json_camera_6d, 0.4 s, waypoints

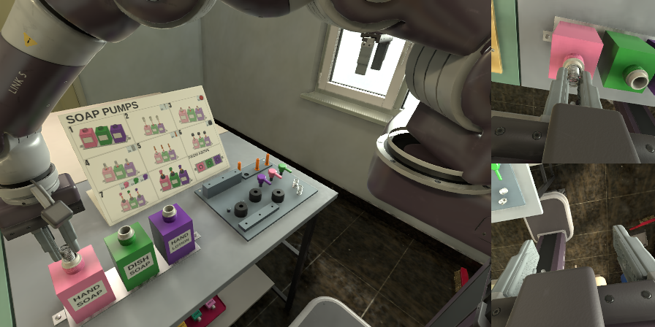R 371 -288 747, -4 83 56, 73 -35 58, 94. L -306 140 418, -5 83 55, 74 -34 58, 16. Base. Camera 519, 5 -83 -55
{"right": {"position": [0.371, -0.288, 0.747], "rotation": [-0.681, -0.431, 0.592, 0.731, -0.354, 0.584], "gripper": 0.094}, "left": {"position": [-0.306, 0.140, 0.418], "rotation": [-0.674, -0.434, 0.598, 0.737, -0.340, 0.584], "gripper": 0.016}, "base": [0.000, 0.000, 0.000]}

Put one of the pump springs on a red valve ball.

{"right": {"position": [0.371, -0.288, 0.747], "rotation": [-0.681, -0.431, 0.592, 0.731, -0.354, 0.584], "gripper": 0.094}, "left": {"position": [-0.306, 0.154, 0.427], "rotation": [-0.674, -0.436, 0.597, 0.737, -0.340, 0.584], "gripper": 0.013}, "base": [0.000, 0.000, 0.000]}
